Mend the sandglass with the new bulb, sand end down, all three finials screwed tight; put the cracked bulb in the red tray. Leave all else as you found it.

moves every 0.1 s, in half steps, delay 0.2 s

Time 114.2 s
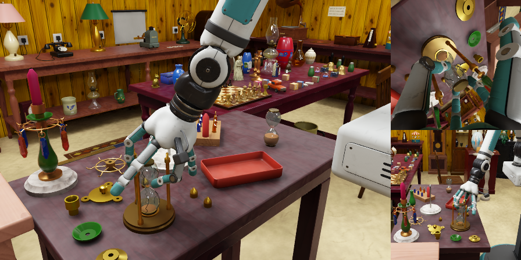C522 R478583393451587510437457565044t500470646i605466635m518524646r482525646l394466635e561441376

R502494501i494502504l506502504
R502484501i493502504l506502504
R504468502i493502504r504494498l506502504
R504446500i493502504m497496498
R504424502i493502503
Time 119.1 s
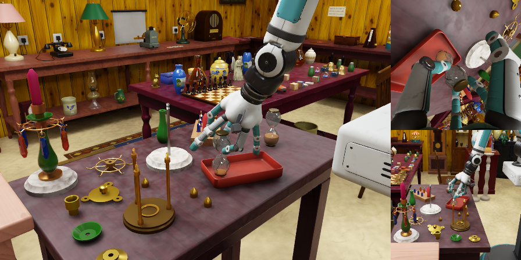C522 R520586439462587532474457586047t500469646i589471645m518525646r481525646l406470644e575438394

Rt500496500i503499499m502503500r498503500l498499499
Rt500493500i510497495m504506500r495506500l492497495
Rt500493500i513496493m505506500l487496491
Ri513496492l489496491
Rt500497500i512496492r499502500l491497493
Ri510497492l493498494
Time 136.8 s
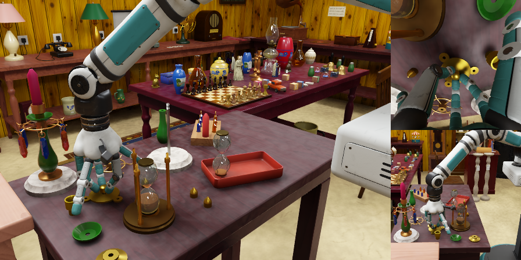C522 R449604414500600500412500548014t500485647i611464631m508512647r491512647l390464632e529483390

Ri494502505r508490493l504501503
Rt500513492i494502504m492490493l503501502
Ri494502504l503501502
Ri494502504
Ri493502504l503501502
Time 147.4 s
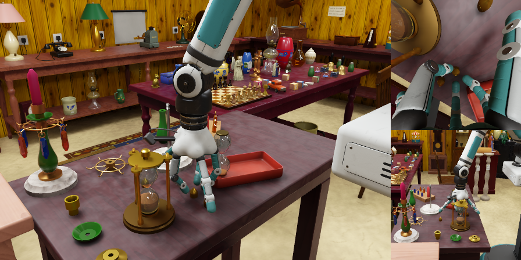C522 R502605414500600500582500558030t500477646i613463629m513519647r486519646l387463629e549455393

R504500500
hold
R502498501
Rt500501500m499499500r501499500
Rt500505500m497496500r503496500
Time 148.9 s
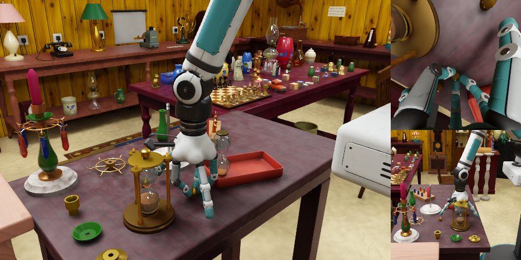C522 R502607414500600500581500558013t500486645i604466636m508511646r491512646l396466636e548456393

Ri494502504l506502504
R502494501i493502504l507502504
R502478501i493502504l507502504
R503458499i493502504l507502504
R503432499i494502503l506502503
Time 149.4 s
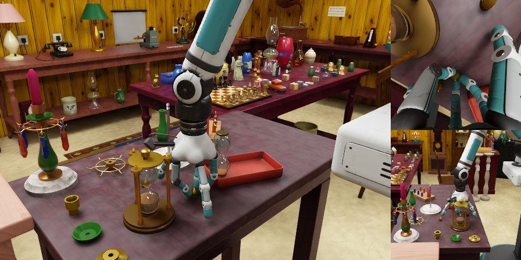C522 R501605414500600500581500558013t500486645i595469642m508511646r491512646l405469642e549455393

R501412498500498500500
R501402498500492500500
R499402497500478500500
R499414497500448500500
R500430496498420499500
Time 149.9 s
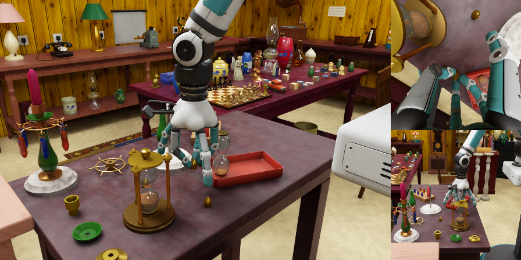C522 R501582414500600501576500565013t500486645i589471645m508511646r491512646l411471645e562442386

R498438495498408499500
R497440497500406500500
R498440495500404500500
R497440492500404500500
R495442491500404500500
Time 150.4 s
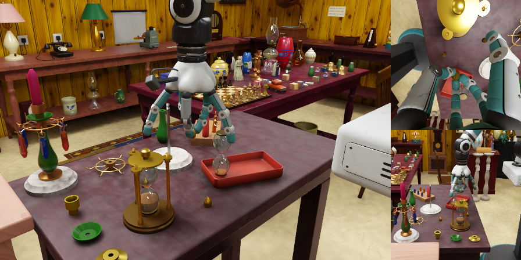C522 R500564412500600500502500600013t500486645i589471645m508511646r491512646l411471645e572436382

R495444491500404500500
R493444490500404500500
R492444488500404500500
R489444486501404498500
R488446483501404498500
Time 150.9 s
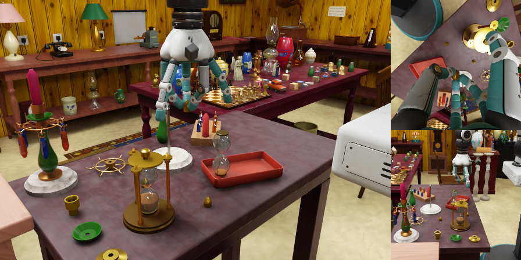C522 R498549410499600500422500562013t500486645i589471645m508511646r491512646l411471645e579432378

R485452480500406500500
R482456476500406500500
R477464469500404500500
R472476465500404500500
R470492464500404500500
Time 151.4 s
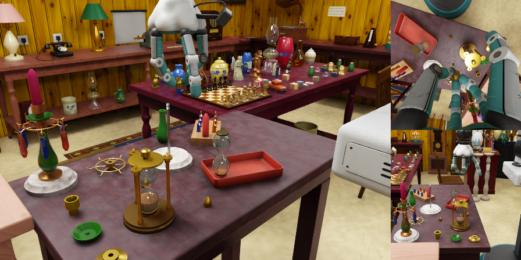C522 R492537403500600500403500476013t500486645i589471645m508512646r491512646l411471645e581431375

R470506464500404500500m495491494r506490493
R470518464499406502500
R474528466499406502500
R477534469500404500500
R480536473500404500500
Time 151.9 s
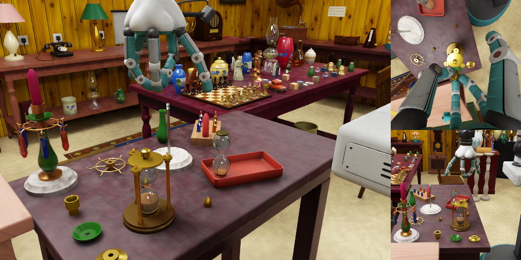C522 R483540393500600500460500408013t500486646i589471645m508511646r491512646l411471645e574434373

R481540474499404502500
R482544476499404502500
R485546480500406500500
R486548483502406501500
R490548484501406503500
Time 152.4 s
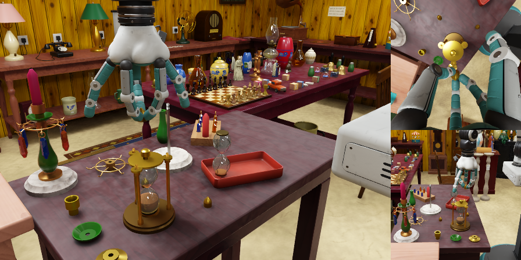C522 R477552387501600500548500413013t500486646i589471645m508511646r491512646l411471645e565438373

R493546486499410502500
R497538492500426500500
R499530497500448500500
R501514498499472502500
R503502499
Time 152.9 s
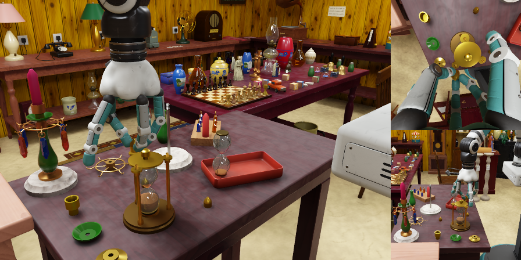C522 R475564384500600500595500468013t500486646i589471645m508511646r491512646l411471645e558443373

hold
hold
R503510499
R503522499
R503522499
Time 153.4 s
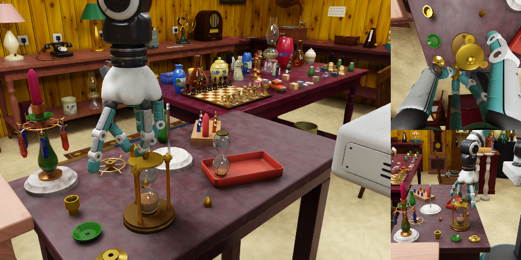C522 R475566384499600500596501472013t500486646i589471645m508511646r491512646l411471645e557443373

R503516499
R504512500
R504510500
R502506501t500512493m495492496r505491495
hold
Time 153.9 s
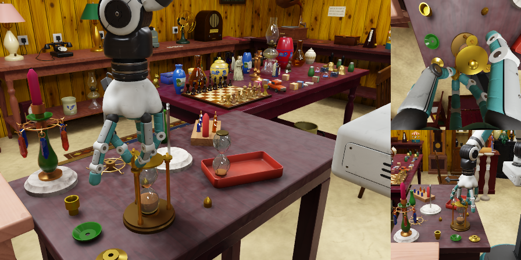C522 R475571383500600500596500472013t500486646i589471645m509511646r491512646l411471645e555445373

R501498498
hold
R503498499500504500500m494491494
R503498499500528500500
R501500498500554500500
R501500498500578500500
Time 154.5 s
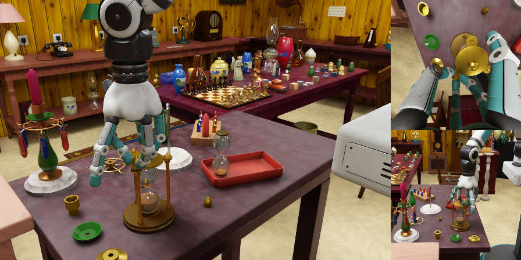C522 R475571384500600500595500468013t500486645i589471645m509511646r491512646l411471645e555445373

R503498499500596500500
R502498501500604500500
R500500500500606500500
R500498500500604500500
R502498501500604500500
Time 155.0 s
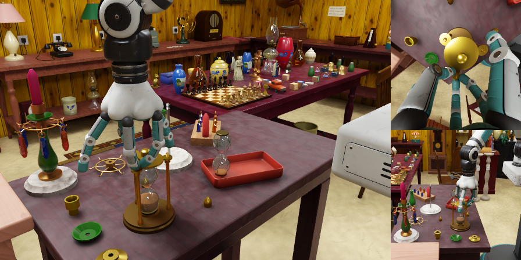C522 R475571383500600500540500408013t500486645i589471645m509511646r491512646l411471645e554445373

R502500501502604501500
R502498501502604501500
R502498501499604502500m493492494
R502500501499604502500
R502498501500604500500
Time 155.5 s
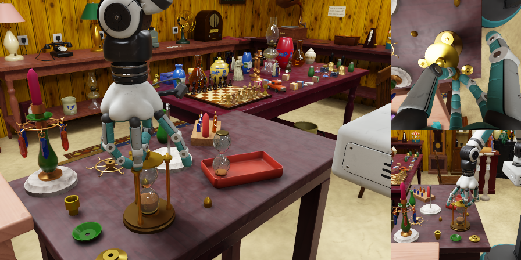C522 R475571383500600500445500417013t500486645i589471645m509511646r491512646l411471645e554445373

R502498501500604500500
R502500501500604500500
R502498501500604500500
R502498501500604500500
R502500501500604500500
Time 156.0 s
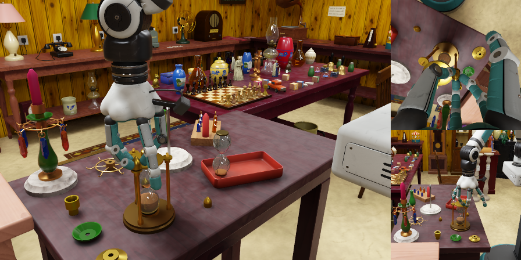C522 R475571383500600500400500501013t500486645i589471645m509511646r491512646l411471645e554445373

R502498501499604502500
R504498502499604502500
R504500502500604500500
R502498501500604500500
R504498500500604500500
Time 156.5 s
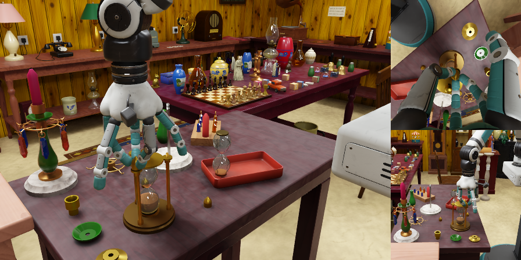C522 R475571383500600500446500584013t500486645i589471645m509511646r491512646l411471645e554445373

R504498500500604500500
R503498499500604500500
R503500499499604502500
R504498500499604502500
R503498499500604500500
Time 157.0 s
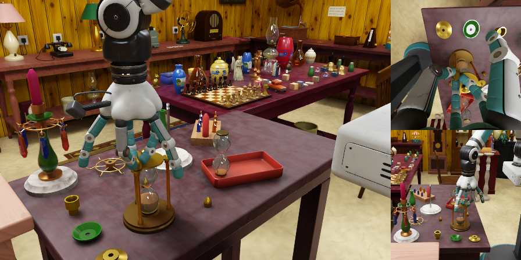C522 R475571384500600500542500591013t500486645i589471645m508511646r491512646l411471645e554445373

R503500499500604500500
R503498499500596500500
R503498499500586500500
R503498499500556500500
R503498499500522500500
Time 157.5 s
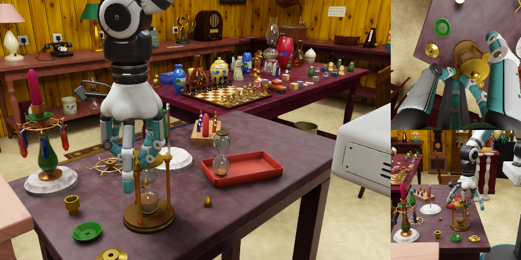C522 R475571384500600500598500519013t500486645i589471645m508511646r491512646l411471645e554445373

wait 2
Rt500508496m495495497r503494497
Rt500502499m499499499r501499499
Rt500499500m500501500r500501500
R503498499502496501500
R503496499500484500500t500499500m500500499r499500500
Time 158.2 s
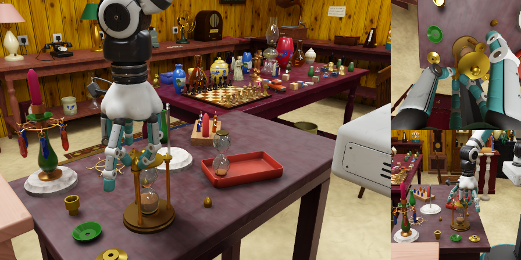C522 R475571384500600500600500501014t500485646i589471645m509512646r491513646l411471645e554445373

R503492499499468502500m501501500r499500500
R503492499500440500500t500499499m501500499
R503494499500412500500
R502498501500400500500t500499500i510497495m501501500r499501500l490497495
R504498502502398501500t500499501i513496493m501502501l487496493
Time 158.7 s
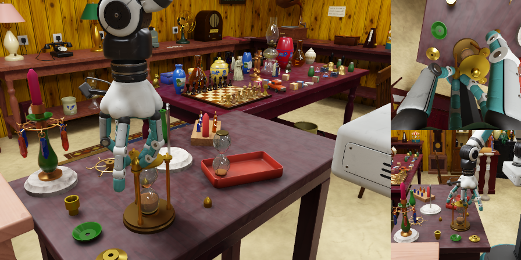C522 R475570383500600500593500536017t500484645i589471645m510513646r490513646l411471645e555445373

R504498500503396499500t500498501i513496492r499502500l487496492
R503498499501396498500i513496491l487496491
R503498499501398498500i511496491l489496491
R502498501501398498500i509497493l491497493
R503498499501396498500
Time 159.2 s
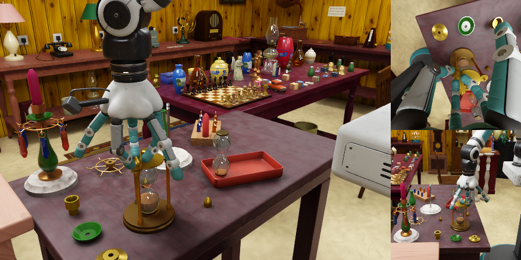C522 R475571383500600501521499598021t500481646i606466635m511515647r489515646l394466635e555445373

R503498499499396497500
R503498499499398497500i501500499l499500499
R502498501501398498500
R503498499501398498500
R503496499499398497500
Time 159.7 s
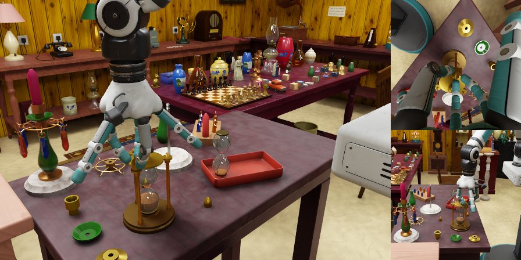C522 R475571383501600502430499572021t500481646i612463630m511515647r489515646l388463630e554445372

R503496499499396497500
R503498499501396498500
R503498499501398498500
R504498500500398496500
R504498502500398496500
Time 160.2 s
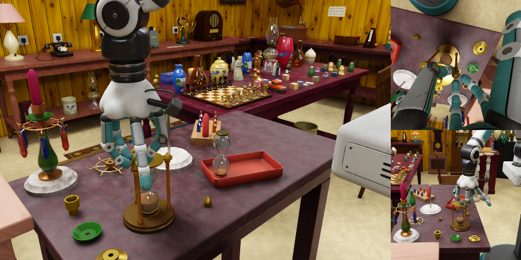C522 R475570383501600503402501481021t500481646i613463629m511515647r489515646l387463629e555445372

R502498501501396498500
R503498499501396498500
R503498499500398496500
R503498499500398496500
R502498501500398496500
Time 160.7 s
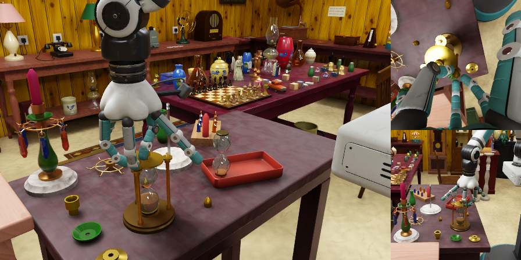C522 R475570383501600504462504408021t500481646i613463629m511515647r489515646l387463629e554445372

R504498500500398496500
R503498499500396496500
R503496499500396496500
R503496499500398496500
R503498499500398496500
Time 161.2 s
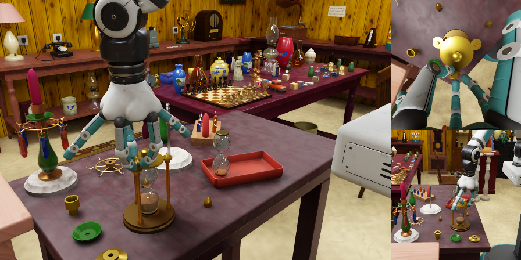C522 R475571383502600505556503417021t500481646i613463629m511515647r489515646l387463629e554445372

R502502501499416497500
R504504502499444497500
R504504502499470497500
R503500499500490500500
hold
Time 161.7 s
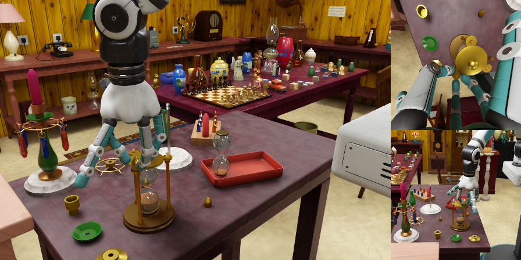C522 R475571383502600505597499477021t500481646i613463629m511515647r489515646l387463629e554446372

hold
hold
Rt500503500m497497500r502498500
Rt500504500m497496500r503497500
R502498501500502500500m497496500r503497500
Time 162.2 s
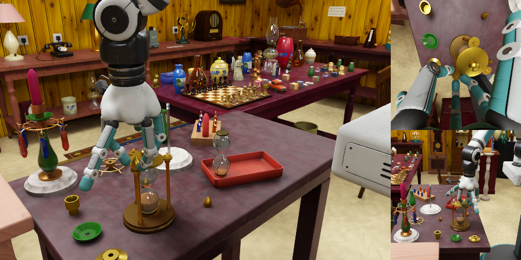C522 R475571383501600505598500479021t500482646i613463629m511514647r489515646l387463629e554445372

Rt500504500m500500499r503496500
R503498499500502500500t500501499m498497498r501498499
R503498499499506502500t500506496i496501503m495493495r504494496l504501503
R503498499501528503500t500509494i494502505m493491494r505493494l506502505
R502498501501552503500t500509495i494502505m493492495r505493495l506502505
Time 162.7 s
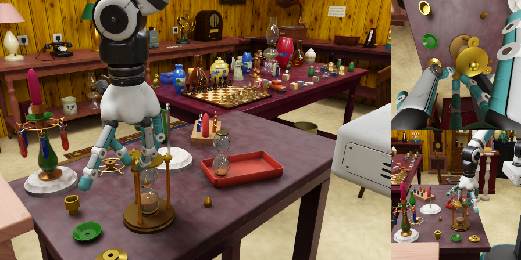C522 R475571383501600505597500476015t500485646i612464630m510513647r491513647l388464630e554445372

R502498501500576504500i494502505l506502505
R502498501502596505500t500510494i494502505m492491494r505492495l506502505
R503498499502602505500t500512493i494502505m492489493r506491494l506502505
R503498499502604505500i494502504l506502504
R502498501502604505500i494502504l506502504
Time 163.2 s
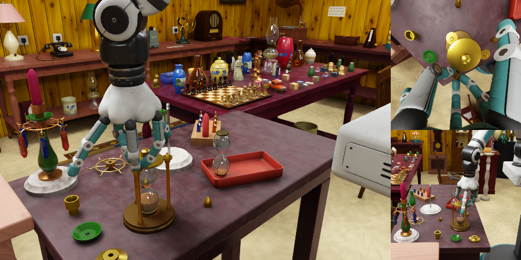C522 R475572383502600505555503416013t500486645i603467637m509512646r492512646l397467637e554445372

R502498501502604505500i493502504l507502504
R502498501501604507500i493502504m492490493l507502504
R502498501501604507500i494502504l506502504
R503496499502604505500i495502503l505502503
R503498499502604505500
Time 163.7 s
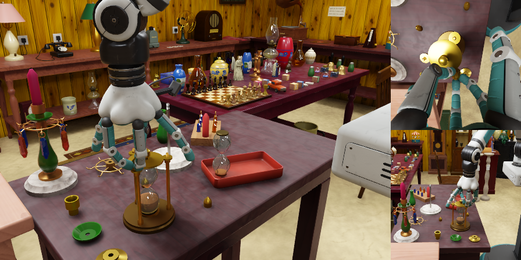C522 R475572383501600505459505409013t500486645i594469643m509511646r492512645l406469643e554445372

R503498499502604505500i499500500m492491494l501500500
R503496499502604505500i499500500l501500500
R502498501502602505500
R502498501501602507500i498501501l502501501
R503498499501604507500
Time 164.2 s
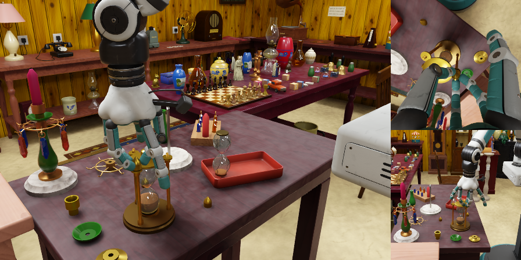C522 R475572383502600505401503484013t500486645i590471645m509511646r492512645l410470645e554446372

R503498499502604505500
R503498499502604505500
R503498499502604505500
R502498501502604505500
R502498501501604507500
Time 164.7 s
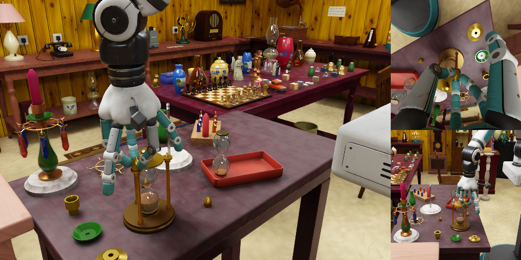C522 R475572383502600505433497574013t500486645i589471645m508512646r491512646l411471645e554446372

R503498499501604507500
R503498499502604505500
R502498501502604505500
R502498501502604505500
R503498499502604505500
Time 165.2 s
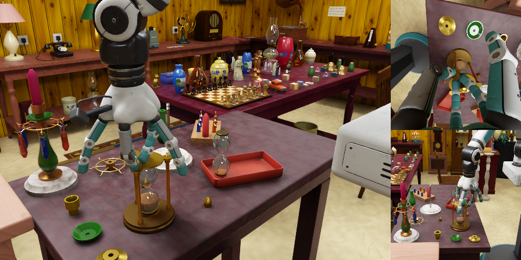C522 R475572383502600505526495596013t500486645i589471645m508512646r491512646l411471645e554446372

R503498499502604505500
R503498499501602507500
R503498499502594505500
R503498499502584505500
R503498499501556503500
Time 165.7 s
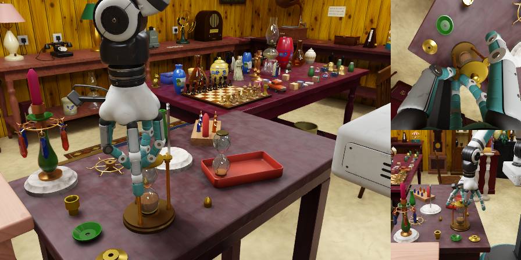C522 R475572383502600505594497533013t500486645i589471645m509512647r491512646l411471645e554446372

R502498501499522502500
Rt500510494r507491494
hold
R503498499t500510495r506492495
Rt500504498m497496498r503496498
Rt500500499m500501500r499500500
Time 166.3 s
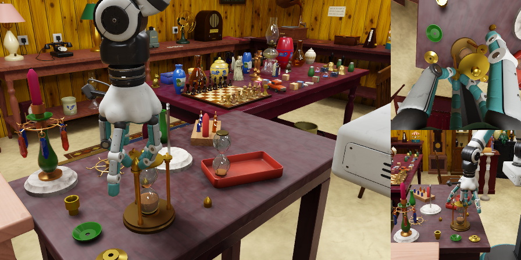C522 R475572383501600505600498509014t500485645i589471645m509513647r491513646l411471645e554445372

Rt500499500
R503498499500498500500m500501500r499501500
R504496500501488498500t500499500m500501500
R504492500501476498500m501501499r499501499
R504490500499450497500
R504494500499418497500i503499499m501501500r500501500l497499499
R502498501500402496500t500499501i513496493r499501501l487496493
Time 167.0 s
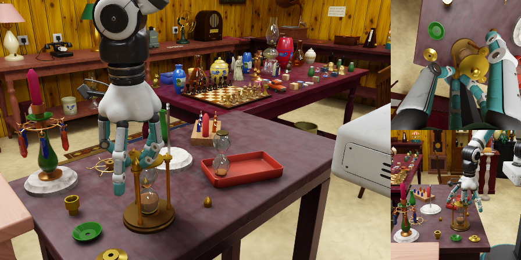C522 R475571383502600505595497530018t500484645i589471645m510514646r490514645l411471645e554445372

R502498501498400495500t500498501i518494489m501501500l482494489
R503498499498398495500t500498501i516495489l485495489
R503498499498398495500i512496491l489496491
R503498499498398495500t500499500i505498496l493498494
R502498501498398495500i504499496l492497493
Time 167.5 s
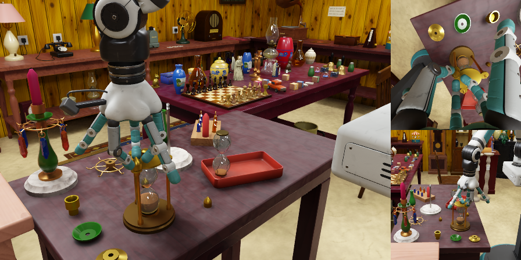C522 R475571383502600505530495595021t500482646i608465634m511515646r489515646l394466635e554445372

R502498501500398496500i503499497
R503498499500398496500i503499497l497499497
R504498500499398493500i502499498
R504498500499398493500i504499496
R502498501498400495500
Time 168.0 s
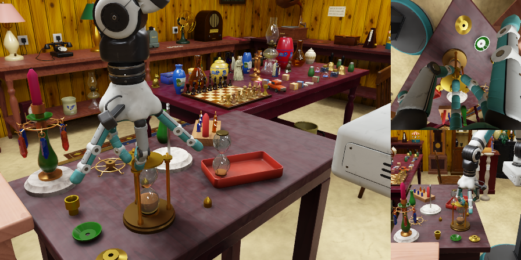C522 R475571383502600506437497578021t500481646i610464632m511515646r489515646l388464630e554445372

R502498501498400495500l498499498
R503498499498398495500i502499497
R503498499498398495500
R503496499498398495500l499500499
R502496501501398494500i502499498
